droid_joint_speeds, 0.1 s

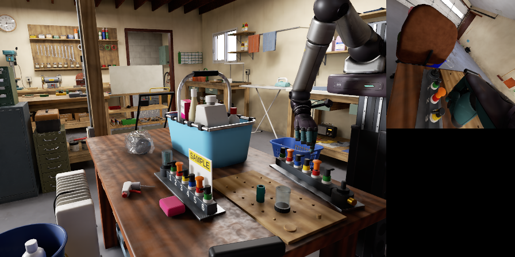R joints -12 71 -31 126 -59 -78 10, 376 35 133, 6 16 -99, 62 77 16, 0, tips 21 44 80, 17 47 124, 6 44 75, -10 40 66, -22 39 60. Torso joints 846. Base. Camera 1165 652 435, -44 -87 -22, -89 45 -3

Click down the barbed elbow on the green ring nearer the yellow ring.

[-0.26, -0.03, 0.22, -0.05, 0.26, 0.05, 0.03, 1.00, 0.000, 0.000, 0.000, 0.000, 0.000, 0.000, 0.000, 0.000, 0.000, 0.000, 0.000, 0.000, 0.000, 0.000, 0.000, -0.004, 0.000, 0.000, 0.00]
